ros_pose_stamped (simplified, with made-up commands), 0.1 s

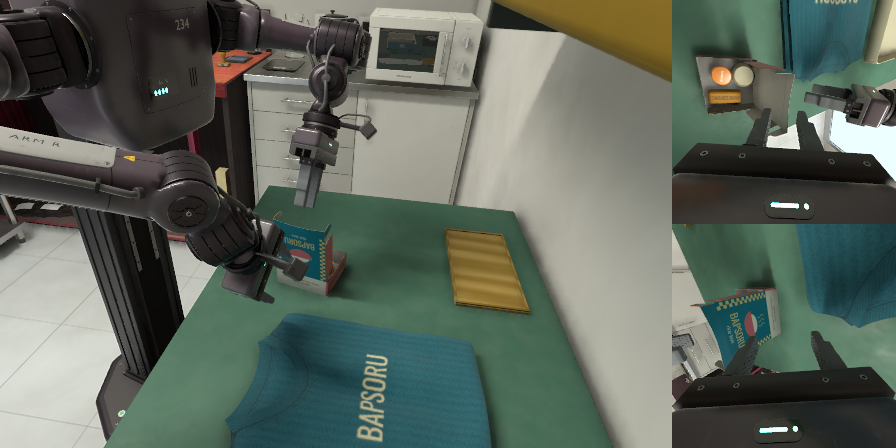R 423 -138 115, -3 62 -79, 5 -79 -62, 70. L 415 -15 197, 3 -48 -87, 4 -87 49, 33. Base. Camera 724 -603 568, -33 78 -53, 91 41 4
right_pose: {position: {x: 0.4225, y: -0.1384, z: 0.1152}, orientation: {x: -0.945, y: -0.029, z: 0.008, w: 0.326}}
right_gripper: {position: 0.0699}
left_pose: {position: {x: 0.4151, y: -0.0154, z: 0.1966}, orientation: {x: 0.968, y: 0.025, z: 0.008, w: 0.250}}
left_gripper: {position: 0.0331}
base: {forward: 0.0000, left: 0.0000, turn_left: 0.000}

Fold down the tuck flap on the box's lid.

right_pose: {position: {x: 0.4225, y: -0.1386, z: 0.1151}, orientation: {x: -0.945, y: -0.029, z: 0.008, w: 0.326}}
left_pose: {position: {x: 0.4156, y: -0.0231, z: 0.1830}, orientation: {x: 0.968, y: 0.025, z: 0.008, w: 0.250}}
base: {forward: -0.0001, left: 0.0001, turn_left: 0.000}
